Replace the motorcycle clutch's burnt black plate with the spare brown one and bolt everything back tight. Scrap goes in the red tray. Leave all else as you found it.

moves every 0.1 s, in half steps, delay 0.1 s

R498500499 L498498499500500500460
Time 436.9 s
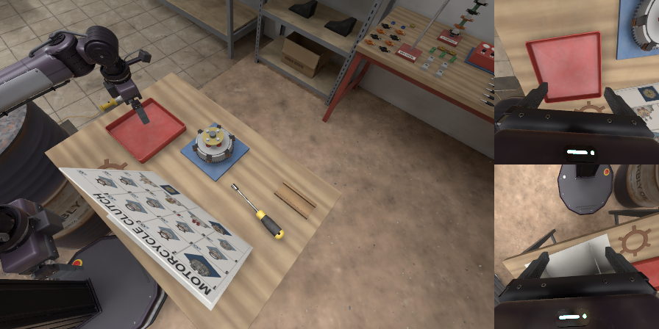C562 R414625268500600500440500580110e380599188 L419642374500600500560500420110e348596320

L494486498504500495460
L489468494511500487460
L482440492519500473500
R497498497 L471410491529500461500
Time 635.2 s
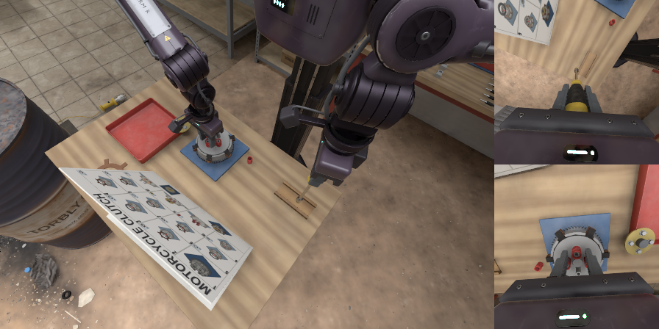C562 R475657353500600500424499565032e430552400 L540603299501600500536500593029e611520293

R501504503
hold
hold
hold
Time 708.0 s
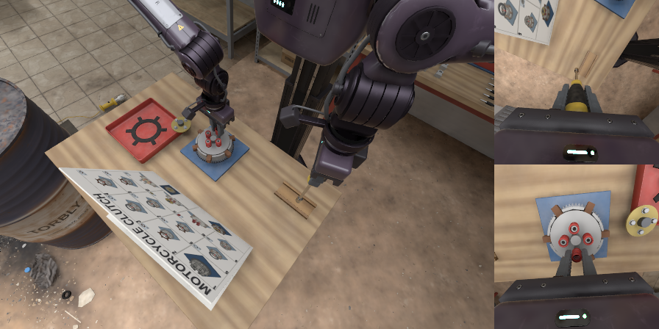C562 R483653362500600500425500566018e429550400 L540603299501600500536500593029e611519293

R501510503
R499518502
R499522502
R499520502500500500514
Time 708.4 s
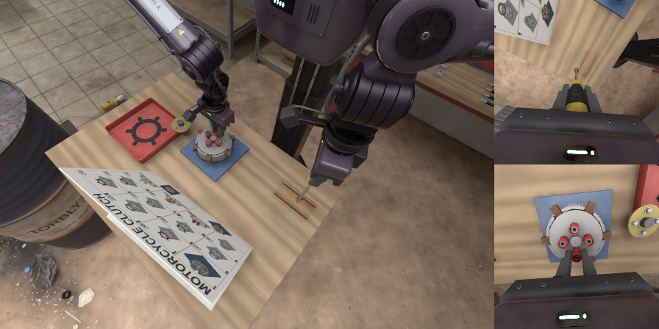C562 R483656362500600500425500566018e430552399 L540603299501600500536500593029e611519293

R501512504
hold
hold
hold
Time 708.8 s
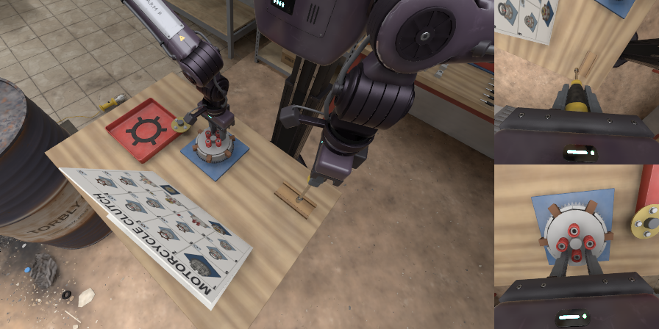C562 R483658362500600500424500566032e430553399 L540603299501600500536500593029e611519293

hold
R499494502
R499472502
R499450504498502499540
R488458511498508499540
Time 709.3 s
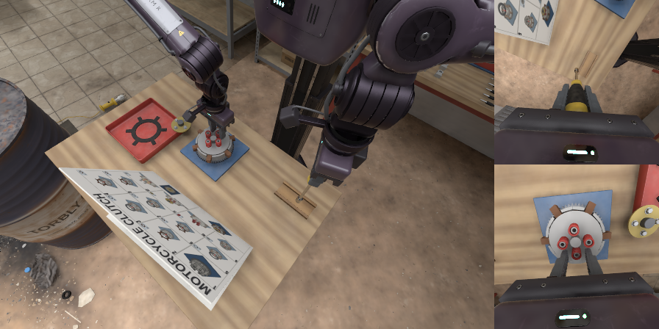C562 R482652362500600500425500566032e429550401 L540603299501600500536500593029e611519293

R471478520500518500540
R442492532500536500540
R416498545500552500540
R404500551500558500540
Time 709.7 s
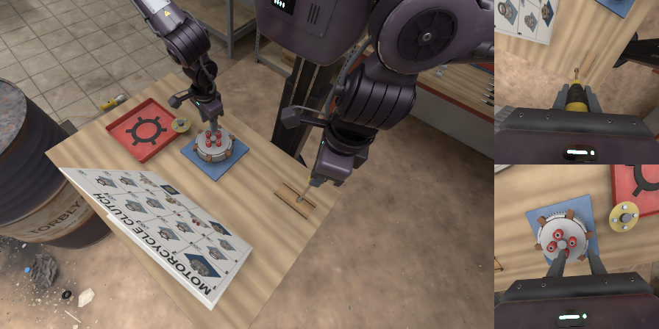C562 R471649368500600499444500583056e424547416 L540603299501600500536500593029e611519293

R403500553500558500532e486490609
R408500550500556500500e496488597
R419506543500552500500
R445528529500536500500
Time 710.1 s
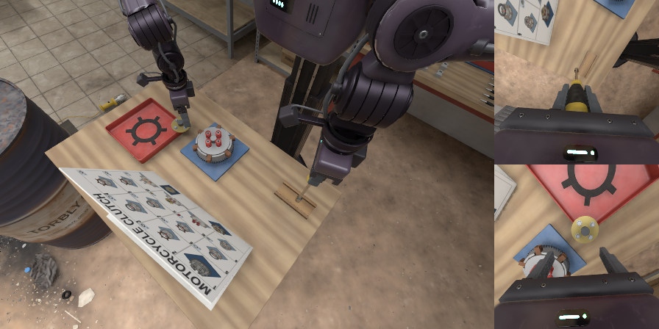C562 R452650378500600499479501598088e423546434 L540603299501600500536500593029e611519293

R472546516502518501500
R489534507502508501500
R497510501
hold
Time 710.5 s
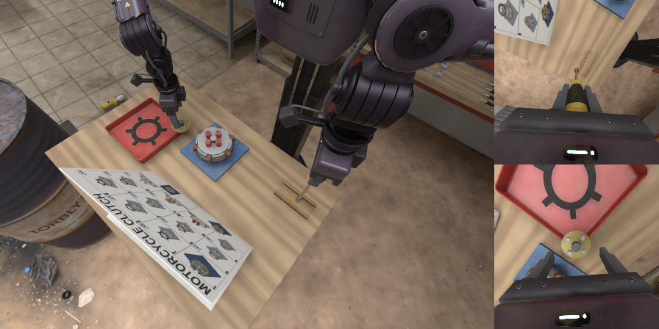C562 R446657381500600500493500600088e423549440 L540603299501600500536500593029e611519293

hold
hold
R501500503
R502512501
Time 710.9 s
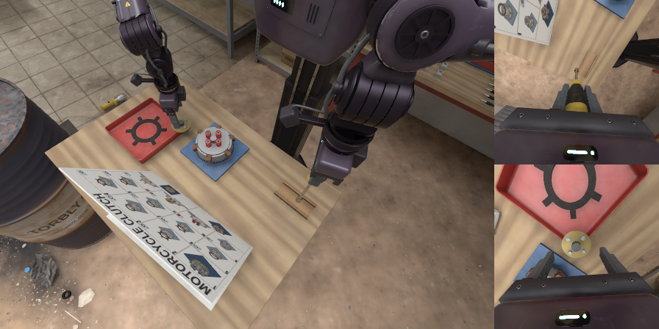C562 R446657381500600500493500600088e423549440 L540603299501600500536500593029e611519293

R502532501
R502544501
R501548503
R501540503
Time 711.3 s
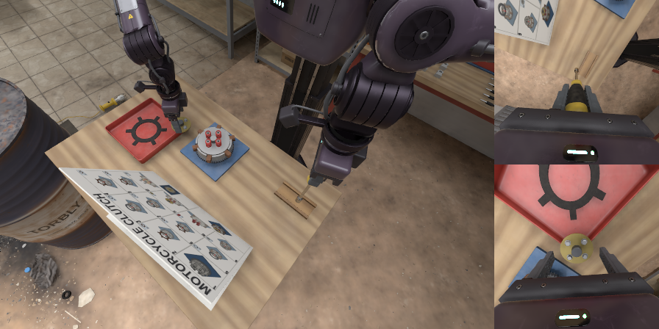C562 R446665380500600500493500600088e423553437 L540603299501600500536500593029e611519293

R501526503
R501512503499500502460
R503504503499500502460
R502500501498500499460
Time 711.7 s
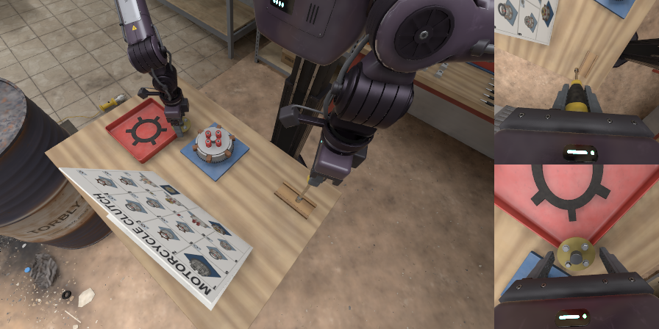C562 R446669381500600500493500600088e423555435 L540603299501600500536500593029e611519293

hold
R499498502500500500500
R501498503500500500460
R502498501500500500490
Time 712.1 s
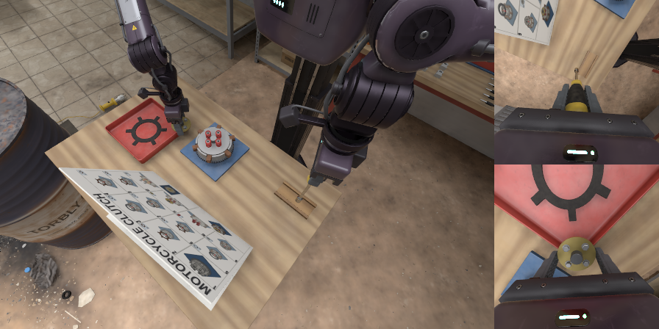C562 R446669381500600500493500600071e423555436 L540603299501600500536500593029e611519293

R502498501500500500490
R502494501500500500490
R501488503
R501482503
R502480501e498486499
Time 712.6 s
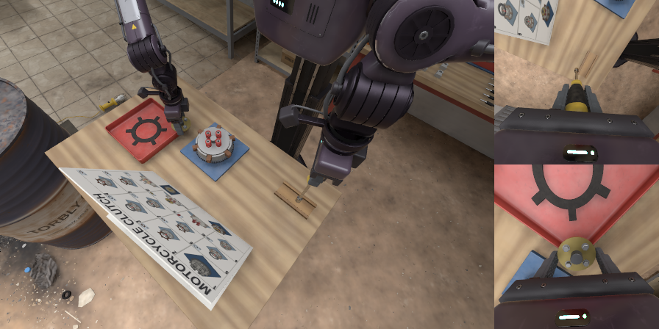C562 R446668381500600500493500600071e423554437 L540603299501600500536500593029e611519293

R502478501
R499474502
R501462503
R504442501500498500500
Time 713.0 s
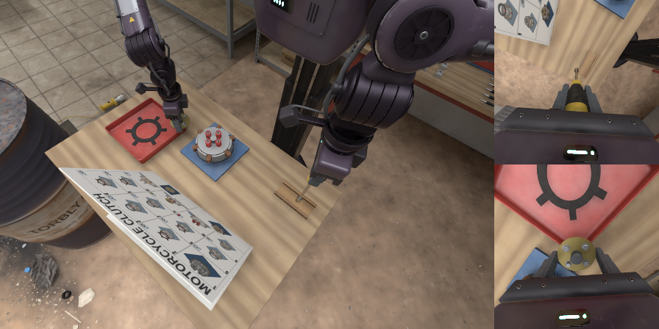C562 R446663381500600500493500600071e423551439 L540603299501600500536500593029e611519293

R508436496500488500500
R516444490500474500500
R526462485502458501500
R535480477499442502500e495484456
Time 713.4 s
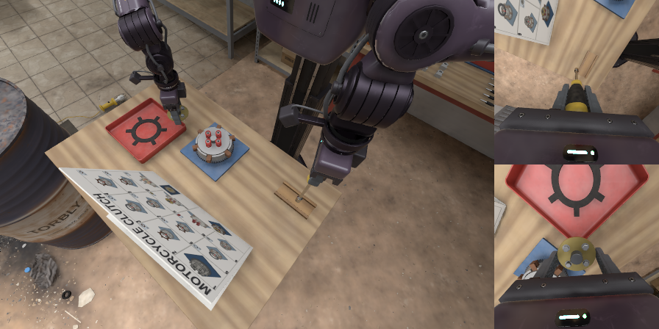C562 R448652380500600499483501599071e423547440 L540603299501600500536500593029e611519293

R542494474500432500500
R542498474500428500500
R544498474500428500500
R544498474498430499500
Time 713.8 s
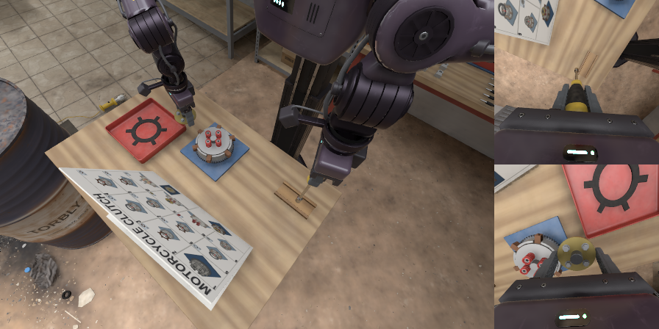C562 R457650373500600500433500574071e423545427 L540603299501600500536500593029e611519293

R543498476498430499500
R541498475500428500500e509488438
R540498475500430500500
R537496476500436500500
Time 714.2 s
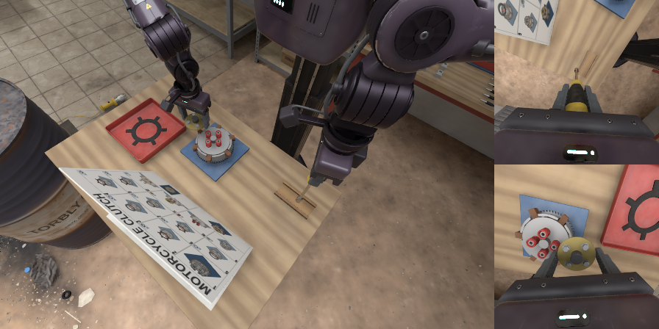C562 R466650367500600500404500528071e424543414 L540603299501600500536500593029e611519293

R531496481500448500500
R521498488498466499500
R510498495498482499500
R504498501
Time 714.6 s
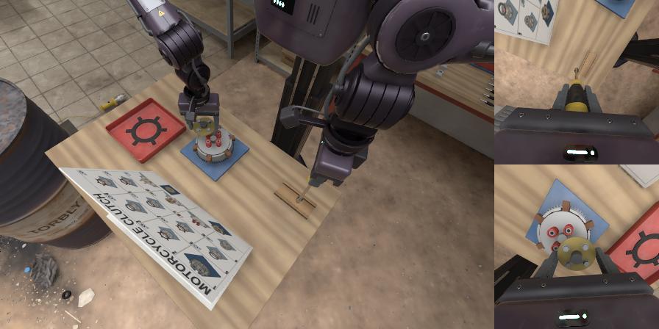C562 R472649363500600500400500494071e426543408 L540603299501600500536500593029e611519293

R501498503500498500500
hold
R499498502
R502498501
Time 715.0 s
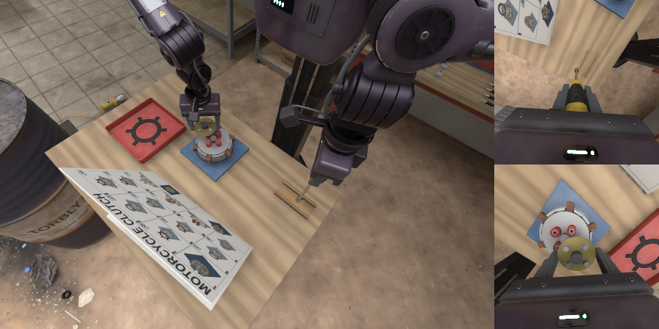C562 R472649363500600500400500492071e426543408 L540603299501600500536500593029e611519293

R508498496
R518500489
R527502481
R527502481
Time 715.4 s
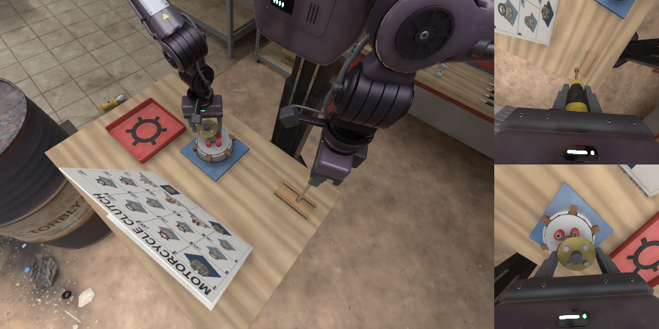C562 R476650360500600500400500492071e428544403 L540603299501600500536500593029e611519293

R521500488
R513500494
R504502499
R501504503
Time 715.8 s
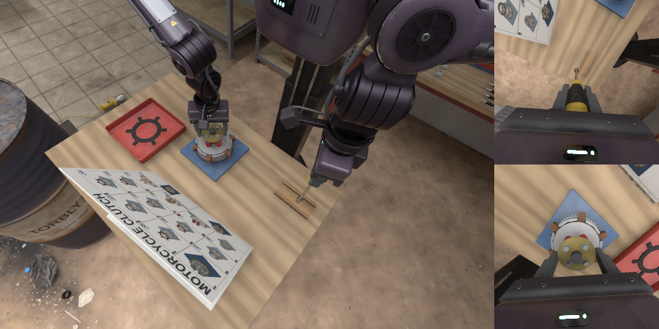C562 R479651358500600500400500493071e429545399 L540603299501600500536500593029e611519293

R499508504
R499508504
R499508502
R501506503
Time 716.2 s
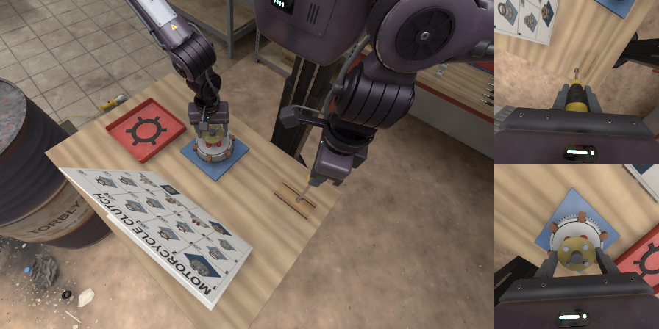C562 R479652358500600500400500493071e429546399 L540603299501600500536500593029e611519293

R501502503
hold
hold
R499502504
R499508502499500502520
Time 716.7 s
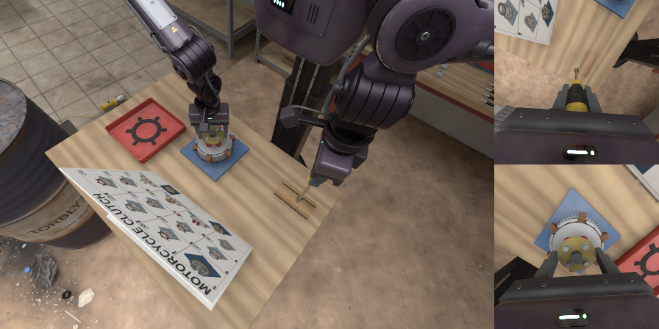C562 R479653358500600500400500493071e429547399 L540603299501600500536500593029e611519293

R501506503
hold
hold
hold
